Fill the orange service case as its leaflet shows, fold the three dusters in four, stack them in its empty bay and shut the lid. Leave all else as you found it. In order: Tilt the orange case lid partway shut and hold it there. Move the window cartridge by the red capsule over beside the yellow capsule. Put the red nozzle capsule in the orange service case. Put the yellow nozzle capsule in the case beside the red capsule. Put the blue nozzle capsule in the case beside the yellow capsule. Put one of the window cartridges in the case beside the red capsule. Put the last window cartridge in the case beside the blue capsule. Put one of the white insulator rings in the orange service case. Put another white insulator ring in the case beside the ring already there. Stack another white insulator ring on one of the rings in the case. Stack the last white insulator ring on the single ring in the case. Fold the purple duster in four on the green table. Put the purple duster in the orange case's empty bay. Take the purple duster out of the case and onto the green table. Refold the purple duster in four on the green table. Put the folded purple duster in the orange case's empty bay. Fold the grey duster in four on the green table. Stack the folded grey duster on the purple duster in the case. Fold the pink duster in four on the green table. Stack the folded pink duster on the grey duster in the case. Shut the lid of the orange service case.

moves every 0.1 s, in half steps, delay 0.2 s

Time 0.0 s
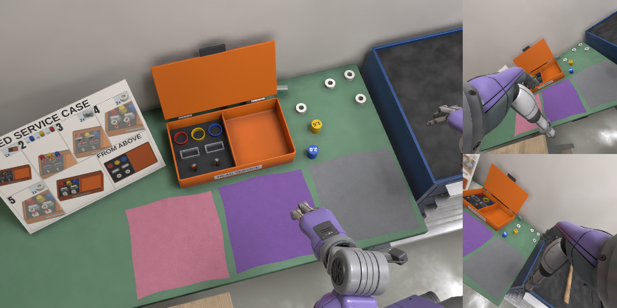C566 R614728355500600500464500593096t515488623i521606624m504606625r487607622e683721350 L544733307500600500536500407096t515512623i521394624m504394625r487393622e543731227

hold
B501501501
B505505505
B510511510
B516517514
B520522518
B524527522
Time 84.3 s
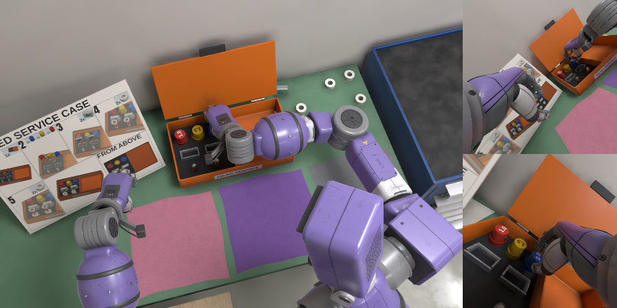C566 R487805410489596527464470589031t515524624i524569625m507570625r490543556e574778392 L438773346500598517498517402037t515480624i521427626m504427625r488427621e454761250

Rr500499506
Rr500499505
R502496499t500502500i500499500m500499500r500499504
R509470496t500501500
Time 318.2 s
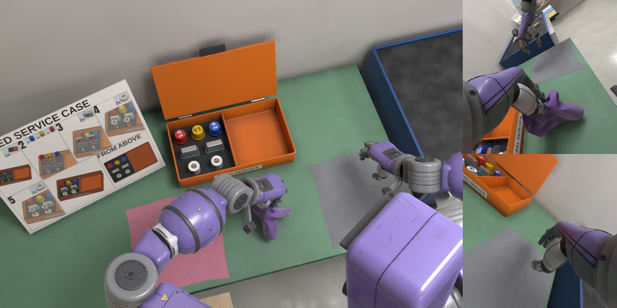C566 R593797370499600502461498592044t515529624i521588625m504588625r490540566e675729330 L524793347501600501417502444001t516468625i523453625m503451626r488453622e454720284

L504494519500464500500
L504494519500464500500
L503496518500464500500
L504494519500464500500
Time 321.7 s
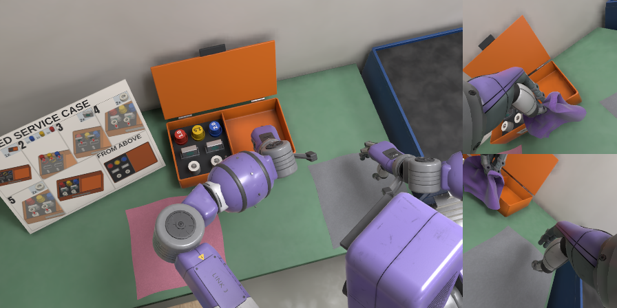C566 R593797370499600502461498592044t515529624i521588625m504588625r490540566e675729330 L523792383499600502524502403001t514468625i523453625m503451626r488452622e475724309

L493508532
L493508532
L490510531
L492514530
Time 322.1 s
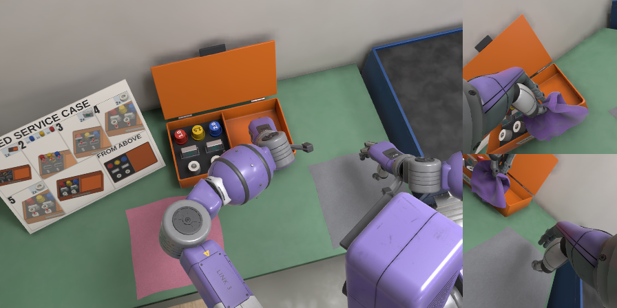C566 R593797370499600502461498592044t515529624i521588625m504588625r490540566e675729330 L522793390499600503524503403001t514468625i523453625m503451626r488452622e478726311

L492518527
L493520525
L493522525
L493522525
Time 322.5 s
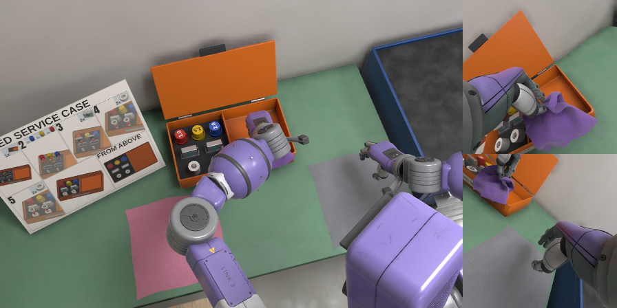C566 R593797370499600502461498592044t515529624i521588625m504588625r490540566e675729330 L520797397499600503524503403001t514468625i523453625m503451626r488452622e481729313

L495522523e520510511
L495524523
L495524523
L495528518
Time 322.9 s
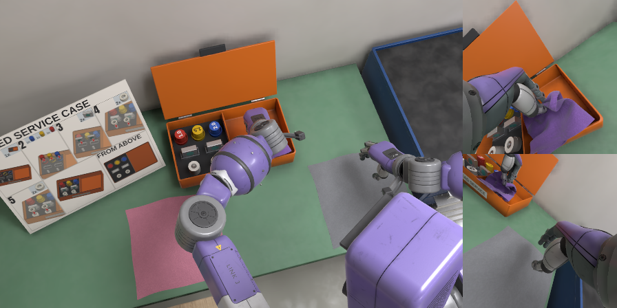C566 R593797370499600502461498592044t515529624i521588625m504588625r490540566e675729330 L518802402499600503524503403001t514468625i523453625m503451626r488452622e485732315

L495528518
L495528518
L497528520
L495526521500500500500
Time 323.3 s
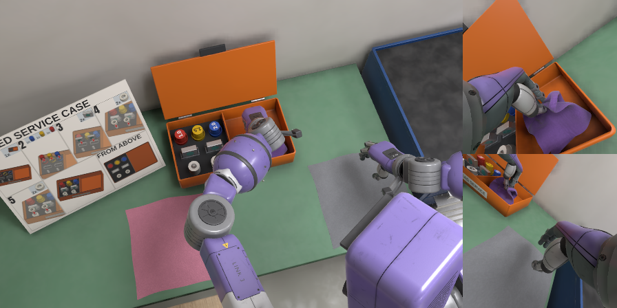C566 R593797370499600502461498592044t515529624i521588625m504588625r490540566e674729330 L518808406499600503524503403001t514468625i523453625m503451626r488452622e490737317

L493526522
L495526521497500500500
L497528520
L495526518497498500500
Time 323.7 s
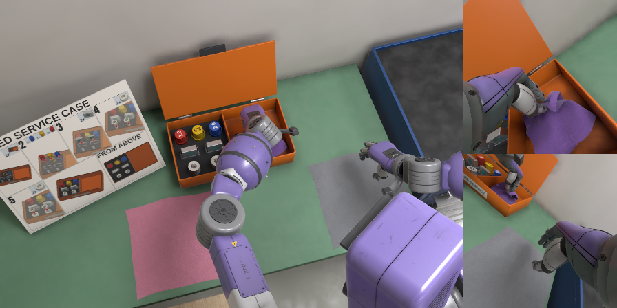C566 R593797370499600502461498592044t515529624i521588625m504588625r490540566e674729330 L517813410500600502524502403001t514468625i523453625m503451626r488452622e496742319

L497518510
hold
hold
hold
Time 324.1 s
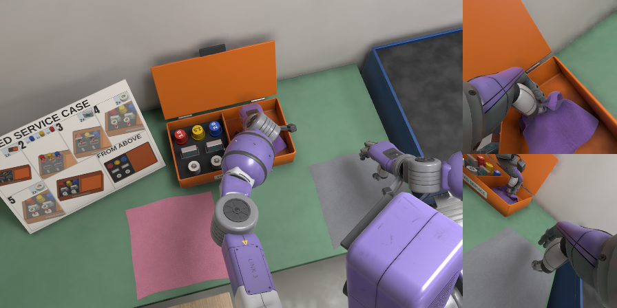C566 R593797370499600502461498592044t515529624i521588625m504588625r490540566e675729330 L516816412500600500525500403001t514468625i523453625m503451625r488452622e501745320

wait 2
Lt503477492i497510496m501505497r500499500
L500502497t502488496i498500499m501497499r499492500
L501500494t501500499i498487501m501488500r500488500
L501500494t501504499i498487500m500485500r500485500
L499498496t500507500i498483499m500486500r500489500
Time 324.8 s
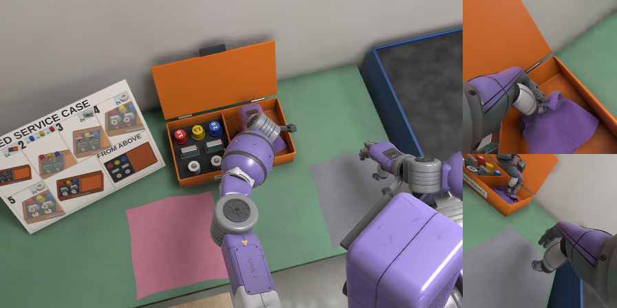C566 R593797370499600502461498592044t515529624i521588625m504588625r490540566e675729330 L516816412500600500525500403002t514467625i523452625m504448625r487448622e500745320

L500496497i499489499m500493500r500493500
L500496497t500502500i500495500m500498500
L502498496m500501500
hold
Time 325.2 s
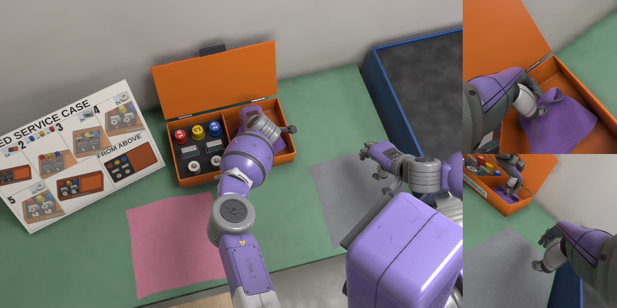C566 R593797370499600502461498592044t515529624i521588625m504588625r490540566e675729330 L516816411500600500525500403023t515472624i521434625m504433625r487434622e499744319

hold
hold
L500472500
L500444497503502500500e472458498
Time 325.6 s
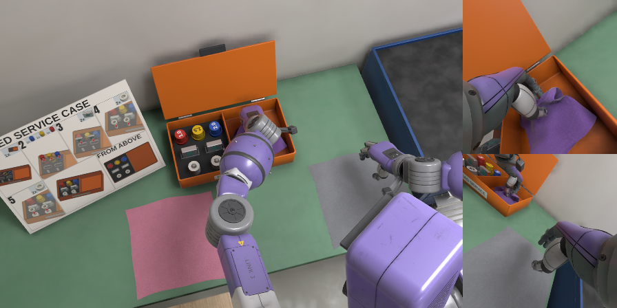C566 R593797370499600502461498592044t515529624i521588625m504588625r490540566e675729330 L516816411500600500525500403022t515472624i521435625m504434625r487434622e498744319

L500428493
L498436484503500500500
L495442469
L492454454
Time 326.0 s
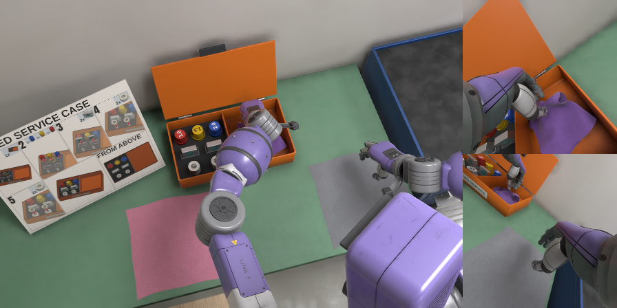C566 R593797370499600502461498592044t515529624i521588625m504588625r490540566e675729330 L516803409499600503524503403022t515472624i521435625m504434625r487434622e492735318

L488462445500500500500
L487468440e444466466
L488474438e449468465
L488476435e452472463
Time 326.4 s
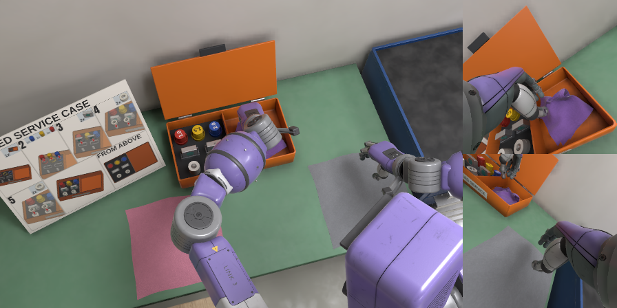C566 R593797370499600502461498592044t515529624i521588625m504588625r490540566e675729330 L514794399499600504524504403022t515472624i521435625m504434625r487434622e479728312

L489476436
L488474438
L488476435
L490476441
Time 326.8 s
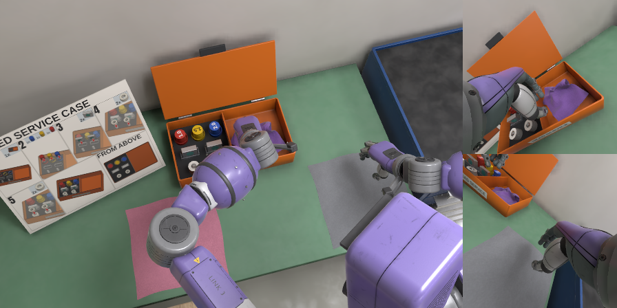C566 R593797370499600502461498592044t515529624i521588625m504588625r490540566e675729330 L511788383499600504524504403022t515472624i521435625m504434625r487434622e469723304

L492486461
hold
L500500500
hold
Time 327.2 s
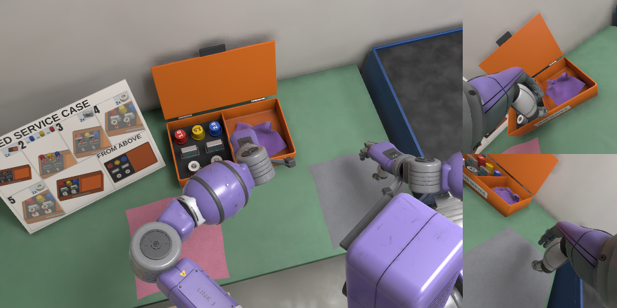C566 R593797370499600502461498592044t515529624i521588625m504588625r490540566e675729330 L510786377499600504524504403022t515472624i521435625m504434625r487434622e464721298

hold
hold
Lt500492501i501505500m500507498r501495500
Lt503481494i501509497m500509496
Lt503479493i501509497m501508496r500495500
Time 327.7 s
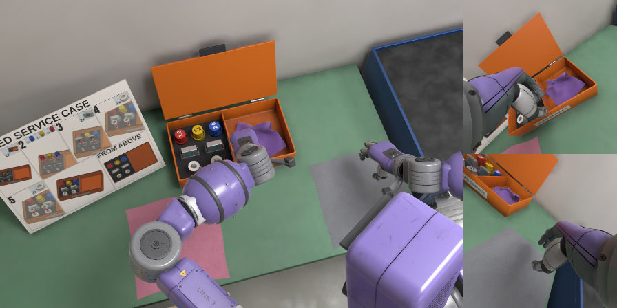C566 R593797370499600502461498592044t515529624i521588625m504588625r490540566e675729330 L510785377499600503524503403020t515471624i521436625m504436625r488433622e465721298

Lt504480492i500509497m501508496r500494500
Lt503485494i499508497m501508496r499494500
Lt503487494m500508495r500494500
Lt503486493m500508495
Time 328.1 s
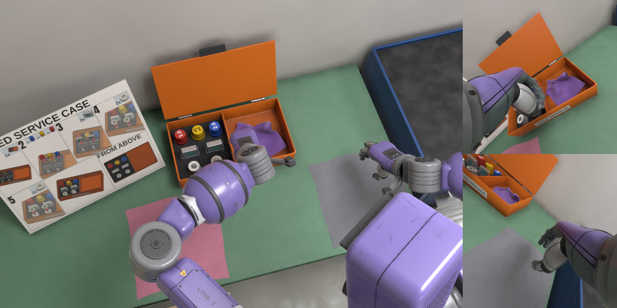C566 R593797370499600502461498592044t515529624i521588625m504588625r490540566e675729330 L510785377499600503524503403000t518451619i523442623m505448619r488424622e465721298

Lt503486493m500507495
Lm500507494
Lt503487493i499508496m500507494
Lt503487493i499509496m500507494
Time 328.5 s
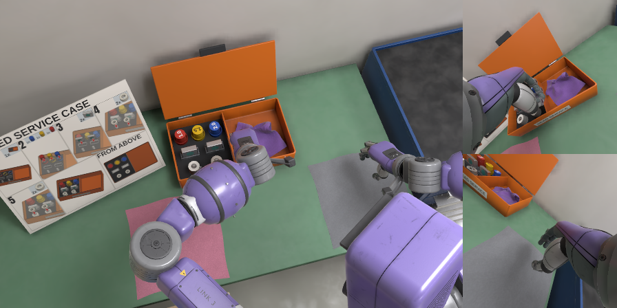C566 R593797370499600502461498592044t515529624i521588625m504588625r490540566e675729330 L510785377499600503524503403000t518448618i523441623m505455614r488422622e465721298

Li499509497m500506494
L500500503i499508497m500506494
L500504517496500501500m500506494
L499508533490500503500m500506494e528494529
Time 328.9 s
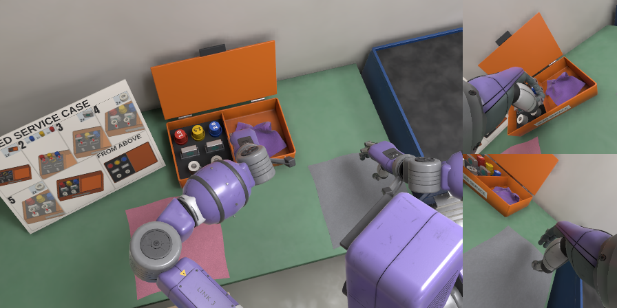C566 R593797370499600502461498592044t515529624i521588625m504588625r490540566e675729330 L510785377499600503524503403000t519446618i523439624m505461608r488422622e465721299

L499512540485500503500m500506494e538492537
L498510543485500503500t502489494m500505493e538500537
L498512543485500503500m500505493e540508536
L497514541485500503500m500505493e541512534
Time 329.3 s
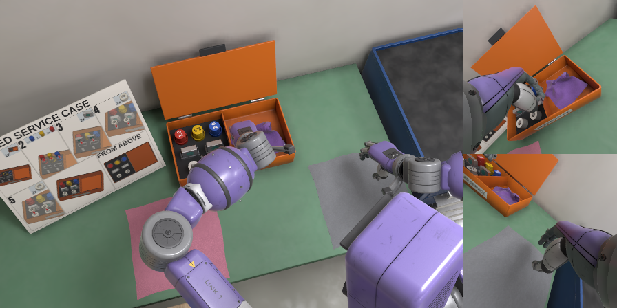C566 R593797370499600502461498592044t515529624i521588625m504588625r490540566e674728330 L510787384497600494524495403000t519446617i524439624m505465604r488422622e471720305

L496514540488502504500i498508497m500505493e543512533
L497522534488502504500m500505493
L496526532488500504500
L495530528488500504500m500503495
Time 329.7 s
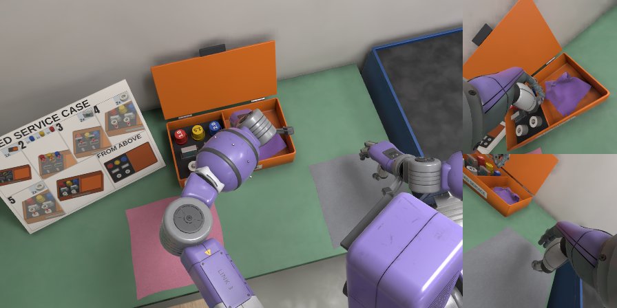C566 R593797370499600502461498592044t515529624i521588625m504588625r490540566e674728330 L509791392495598483524485404000t519445617i523438624m505469599r488422622e480723312

L494532526488502504500m500502495
L495532523490502503500
L498520514494500502500m500502495
L499506506
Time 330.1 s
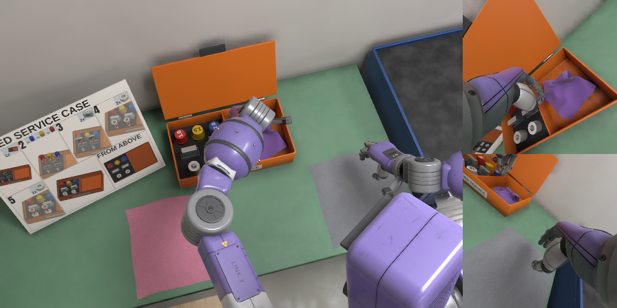C566 R593797370499600502461498592044t515529624i521588625m504588625r490540566e674728330 L508797397493596474523476406000t519445617i523438624m505469596r488422622e490729318

Lm500502495
hold
L501500502t499511504i499499502m500488517r500515500
L504500509507500500500t496530507i499493502m499469528r500509500
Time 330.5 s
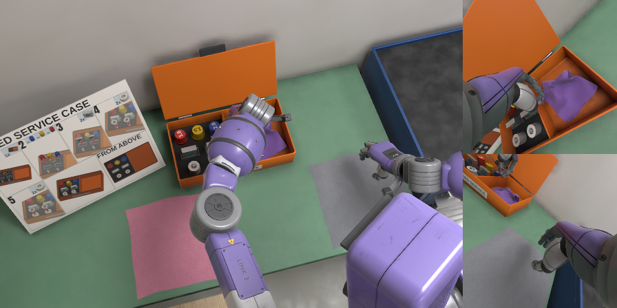C566 R593797370499600502461498592044t515529624i521588625m504588625r490540566e674728330 L508798398492596474524476406000t519445617i523438624m505469594r488422622e492730318

L510498517515500497500t496532506i499490501m499465526r500503499
L512496521518500497500t496525503m499474514
L513496522518500497500t499511501i499496500m500484506
L515496524518498497500
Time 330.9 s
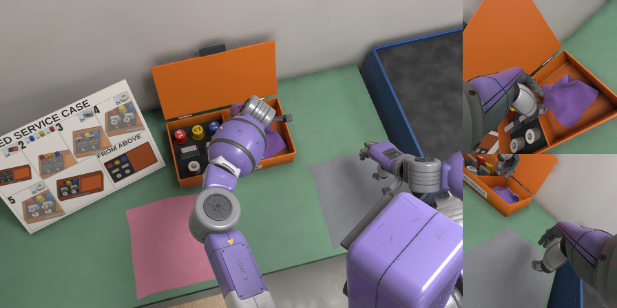C566 R593797370499600502461498592044t515529624i521588625m504588625r490540566e674728330 L510798401494598482523484404027t515475624i522429625m504436622r488429621e491730318

L515498524518498497500
L513502522518500497500
L512506521518500497500
L511512519516500498500e501506502
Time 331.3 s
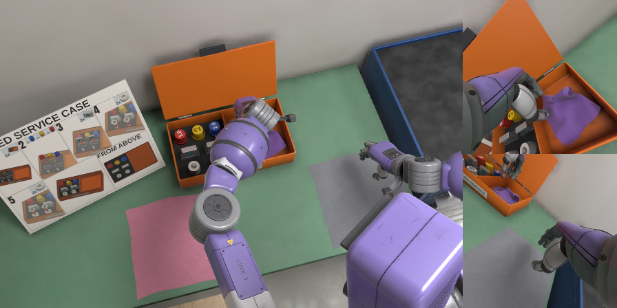C566 R593797370499600502461498592044t515529624i521588625m504588625r490540566e674728330 L513797407496600494524495403036t515479624i521428625m504428626r488428621e491731318

L510520515513500498500e504508502
L508524511510500497500
L505524511510500497500
L505530507509500499500
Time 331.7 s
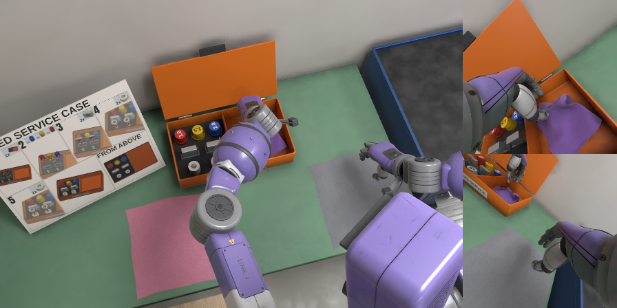C566 R593797370499600502461498592044t515529624i521588625m504588625r490540566e675729330 L515801411497600504524505403036t515479624i521428625m504428626r488428621e492733318

L503528505
L502528503503500500500
L501528502
L500518500
